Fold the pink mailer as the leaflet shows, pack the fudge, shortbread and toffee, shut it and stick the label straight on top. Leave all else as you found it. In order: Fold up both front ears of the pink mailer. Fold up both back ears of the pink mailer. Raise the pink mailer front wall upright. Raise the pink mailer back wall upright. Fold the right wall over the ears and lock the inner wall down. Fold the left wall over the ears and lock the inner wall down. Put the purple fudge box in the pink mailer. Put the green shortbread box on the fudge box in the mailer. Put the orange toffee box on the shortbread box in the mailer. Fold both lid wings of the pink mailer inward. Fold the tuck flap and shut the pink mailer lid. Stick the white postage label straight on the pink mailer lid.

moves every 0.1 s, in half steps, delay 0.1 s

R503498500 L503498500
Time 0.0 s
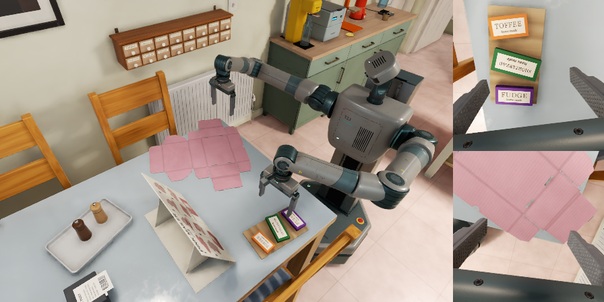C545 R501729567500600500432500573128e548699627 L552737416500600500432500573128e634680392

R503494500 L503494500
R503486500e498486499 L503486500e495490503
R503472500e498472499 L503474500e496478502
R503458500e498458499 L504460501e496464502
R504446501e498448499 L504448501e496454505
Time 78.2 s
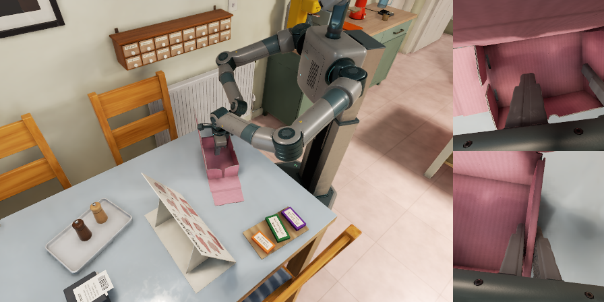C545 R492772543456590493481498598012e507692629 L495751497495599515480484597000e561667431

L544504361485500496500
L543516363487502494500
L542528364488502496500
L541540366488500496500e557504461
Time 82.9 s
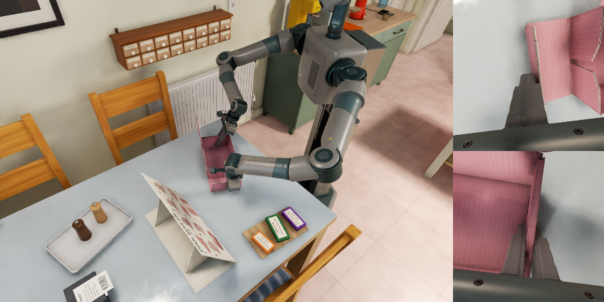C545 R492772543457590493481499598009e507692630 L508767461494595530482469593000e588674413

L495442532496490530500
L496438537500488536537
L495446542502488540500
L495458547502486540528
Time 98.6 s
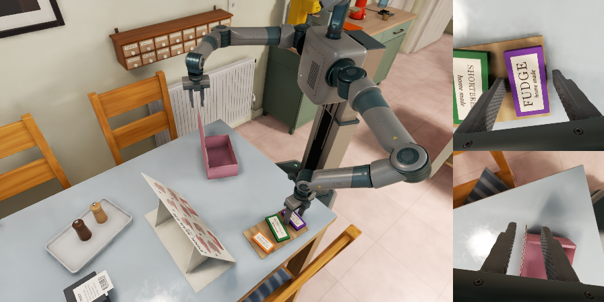C545 R468716556498599514598500518039e499654627 L579774423500600500586500552075e647659401

L499496502500500500495
hold
L499498502500500500495
L502498501
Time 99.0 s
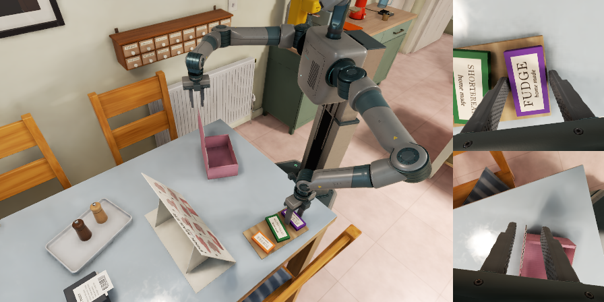C545 R468716556498599514598500518039e499654627 L579774423500600500586500552060e647659401

L503498502500500500495
hold
L502498501498500499495
hold
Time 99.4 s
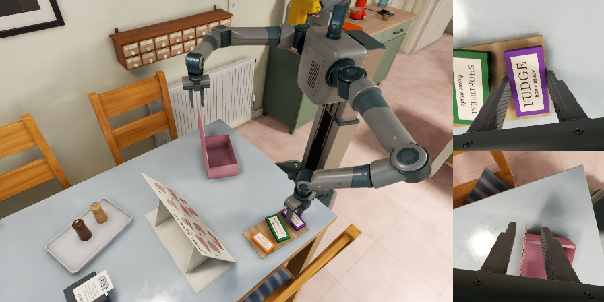C545 R468716556498599514598500518039e499654627 L579774423500600501586500552054e647659401

hold
hold
L500498503500500500495
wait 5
L503496502
hold
hold
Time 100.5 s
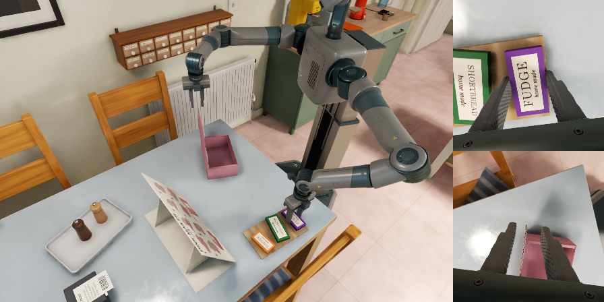C545 R468716556498599514598500518039e499654627 L579774423500600500586500552053e647659401

hold
L500460503
L499424504
L493400512
L484404526500502500500
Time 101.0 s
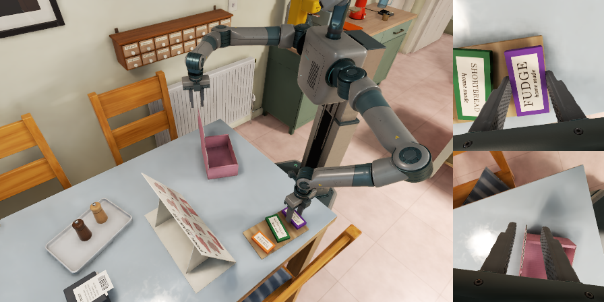C545 R468716556498599514598500518039e499654627 L579767423500600500586500552053e651656402

L464426548500504500500
L442448569500508500500
L424470588500510500500e393510489
L414482601500512500500e369512495
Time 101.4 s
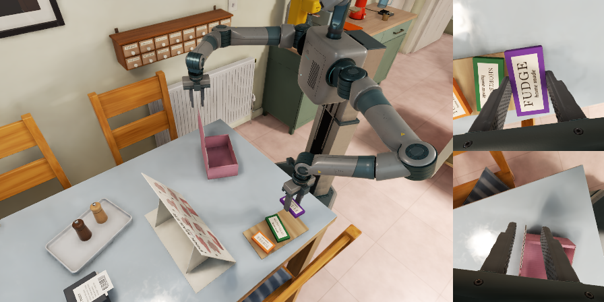C545 R468716556498599514598500518039e499654627 L572755431500600500587500549053e643657401

L409486607500512500500e354510501
L409486607500512500500e349510510
L408488608502512501500
L408488608502512501500
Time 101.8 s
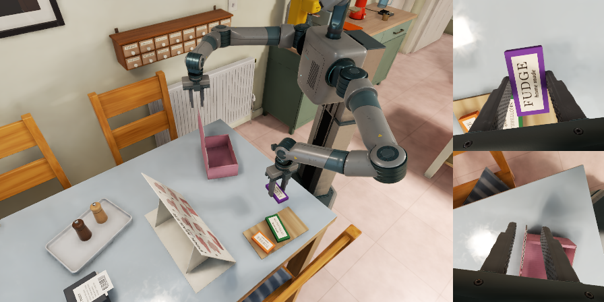C545 R468716556498599514598500518039e499653627 L557753448500600500590500543053e619658402

L410488610502512501500
L410488610500512500500
L408488608499512502500e354508555
L408488608499512502500e358504563
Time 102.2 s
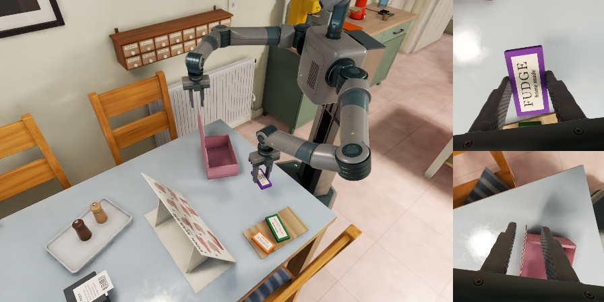C545 R468716556498599514598500518039e499653627 L541752466500600500593500537053e594661408

L408486608500512503500e364500571
L410486610502512501500
L410486610502510501500
L411488608500510500500
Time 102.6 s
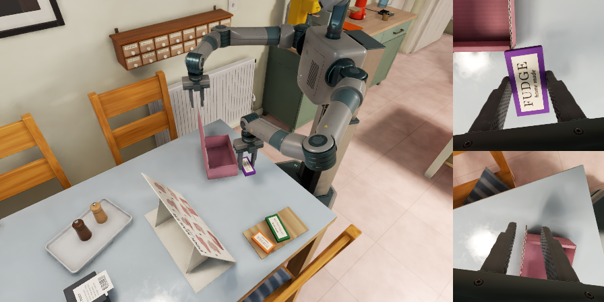C545 R468716556498599514598500518039e499654627 L525750485500600500595500530053e572661421

L408488608499512502500
L408488608499512502500
L408488608500512503500e403504605
L416492602502512501500e416500599
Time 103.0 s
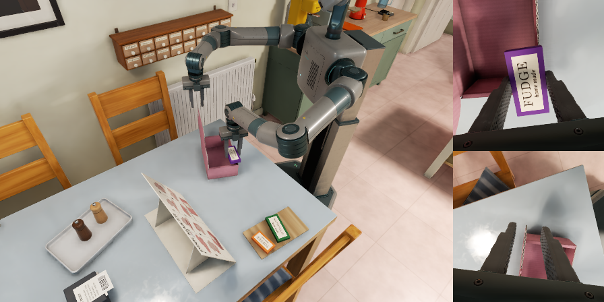C545 R468716556498599514598500518039e499653627 L509748503500600500597500524053e554662437

L436514577
L460540550
L483564522500502503500
L495576509
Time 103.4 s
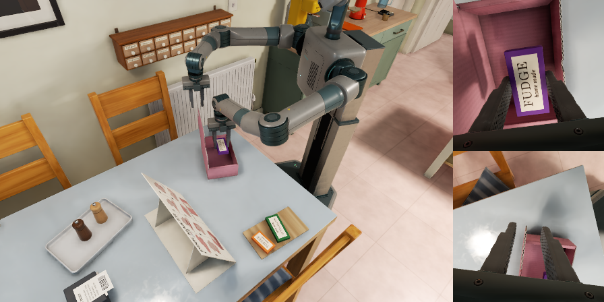C545 R467716557498599514598500518039e499654627 L498752515500600500598500519053e546665448

L500582500
L502582501
L501572498
L502560501
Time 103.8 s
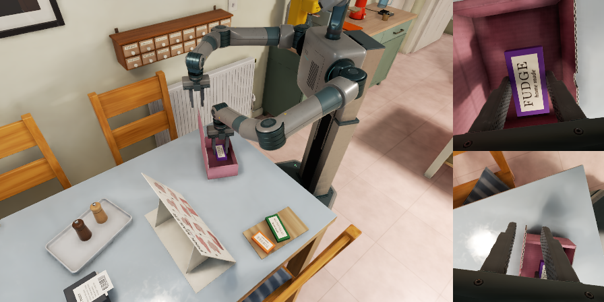C545 R468716557498599514598500518039e499654627 L498766516500600500598500519053e546674450

L503546500
L502536501
L502520501e497508510
L502508501e495500509
